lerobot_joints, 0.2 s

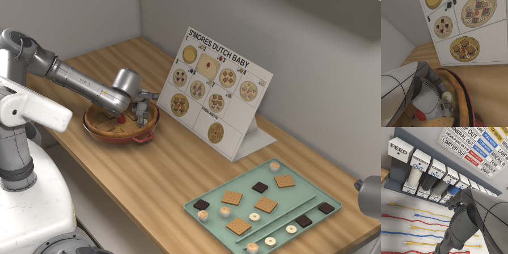R joints 64 71 -38 81 -115 80 -145, 714 -409 237, 0 0 -100, 97 -26 0, 104, tips 9 -10 133, 25 112 135, 7 113 135, -11 113 131. L joints 58 92 -88 108 44 -58 106, 580 606 33, 0 0 -100, -61 -79 0, 20, tips 14 -25 135, 17 -76 135, 7 -47 80, -11 -43 71. Torso joints 688. Base. Camera -81 -942 1163, 39 72 -57, 87 -48 -1
{"right_j1.pos": 63.7, "right_j2.pos": 71.1, "right_j3.pos": -38.5, "right_j4.pos": 81.3, "right_j5.pos": -115.5, "right_j6.pos": 79.9, "right_j7.pos": -144.7, "right_grip.pos": 100, "right_thumb_x.pos": 8.8, "right_thumb_y.pos": -10.0, "right_thumb_z.pos": 133.1, "right_index_x.pos": 24.9, "right_index_y.pos": 112.2, "right_index_z.pos": 134.9, "right_middle_x.pos": 6.5, "right_middle_y.pos": 112.7, "right_middle_z.pos": 135.3, "right_ring_x.pos": -11.4, "right_ring_y.pos": 113.1, "right_ring_z.pos": 131.3, "left_j1.pos": 57.9, "left_j2.pos": 92.3, "left_j3.pos": -88.4, "left_j4.pos": 107.8, "left_j5.pos": 44.1, "left_j6.pos": -57.8, "left_j7.pos": 105.8, "left_grip.pos": 19, "left_thumb_x.pos": 14.4, "left_thumb_y.pos": -25.4, "left_thumb_z.pos": 134.5, "left_index_x.pos": 16.6, "left_index_y.pos": -76.1, "left_index_z.pos": 135.4, "left_middle_x.pos": 7.2, "left_middle_y.pos": -46.5, "left_middle_z.pos": 79.7, "left_ring_x.pos": -10.5, "left_ring_y.pos": -43.4, "left_ring_z.pos": 70.8, "t1.pos": 688.5, "forward.pos": 0.0, "left.pos": 0.0, "turn_left.pos": 0.0}

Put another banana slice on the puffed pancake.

{"right_j1.pos": 63.6, "right_j2.pos": 71.2, "right_j3.pos": -38.4, "right_j4.pos": 81.3, "right_j5.pos": -115.5, "right_j6.pos": 79.8, "right_j7.pos": -144.7, "right_grip.pos": 100, "right_thumb_x.pos": 8.8, "right_thumb_y.pos": -9.9, "right_thumb_z.pos": 133.1, "right_index_x.pos": 24.9, "right_index_y.pos": 112.2, "right_index_z.pos": 134.9, "right_middle_x.pos": 6.5, "right_middle_y.pos": 112.7, "right_middle_z.pos": 135.4, "right_ring_x.pos": -11.4, "right_ring_y.pos": 113.1, "right_ring_z.pos": 131.4, "left_j1.pos": 60.2, "left_j2.pos": 93.9, "left_j3.pos": -86.9, "left_j4.pos": 109.9, "left_j5.pos": 46.8, "left_j6.pos": -60.5, "left_j7.pos": 103.7, "left_grip.pos": 19, "left_thumb_x.pos": 14.6, "left_thumb_y.pos": -25.5, "left_thumb_z.pos": 134.5, "left_index_x.pos": 16.6, "left_index_y.pos": -75.9, "left_index_z.pos": 135.4, "left_middle_x.pos": 7.1, "left_middle_y.pos": -46.6, "left_middle_z.pos": 79.9, "left_ring_x.pos": -10.6, "left_ring_y.pos": -43.3, "left_ring_z.pos": 70.9, "t1.pos": 688.6, "forward.pos": 0.0, "left.pos": 0.0, "turn_left.pos": 0.0}
